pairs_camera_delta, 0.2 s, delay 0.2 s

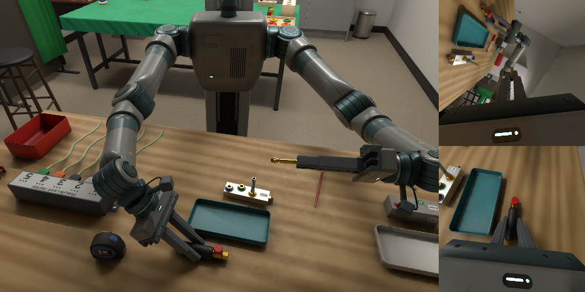R -55 248 674, 60 69 40, -22 62 -75, 27. L 183 36 618, -98 -6 20, -18 -29 -94, 9. Camera 1435, 0 -78 -63

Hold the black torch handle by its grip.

R: position x=+0 y=-10 z=-5 rotation rx=-0.4 ry=+0.0 rz=+0.0 grip=-10 | L: position x=+0 y=+0 z=+0 rotation rx=+10.5 ry=+0.5 rz=-2.1 grip=-9
